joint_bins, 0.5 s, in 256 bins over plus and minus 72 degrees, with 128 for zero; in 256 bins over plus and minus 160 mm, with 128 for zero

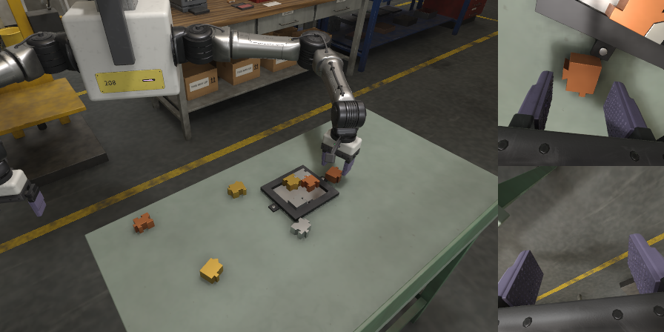R joints 85 47 -86 102 -93 91 -125, 529 -240 99, 0 0 -100, 0 -100 0, 94. L joints 79 83 -87 89 89 -82 -44, 440 599 56, 0 0 -100, -76 -64 0, 57. Torso joints 280. Base. Camera 1139 226 690, -75 12 -65, 16 99 0

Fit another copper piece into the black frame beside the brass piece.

128 128 128 128 128 128 128 255 125 127 127 127 128 132 129 133 128 128 128 128
